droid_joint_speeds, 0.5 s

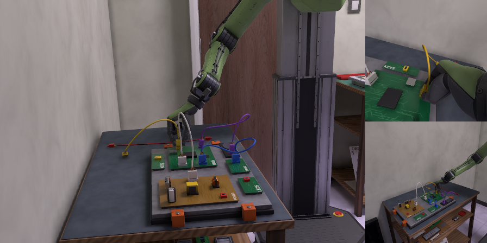R joints -4 41 66 -51 110, 387 -596 840, 33 -4 -94, -11 -99 0, 5, tips 11 32 124, 16 60 125, 7 45 62, -10 43 56. Torso joints 859. Base. Camera 1671 -613 1271, -96 3 -27, 4 100 -5

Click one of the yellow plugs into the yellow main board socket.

[0.01, -0.01, -0.02, 0.00, -0.02, 1.00, 0.000, 0.000, 0.000, 0.000, 0.000, 0.000, 0.000, 0.000, 0.000, 0.000, 0.000, 0.000, 0.000, 0.000, 0.000, 0.000]
